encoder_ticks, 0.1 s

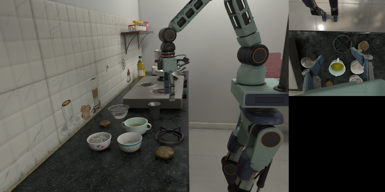R joints -20 20 4 111 -2 49 8, 435 173 210, 0 -1 -100, -29 96 -1, 107. Torso joints 444. Base. Camera 346 1113 501, 21 -93 -29, -98 -20 -6
1817,2277,2088,3312,2025,2609,2144,107,444,0,0,2048

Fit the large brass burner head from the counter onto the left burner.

1778,2322,2118,3260,2011,2614,2132,107,444,0,0,2048
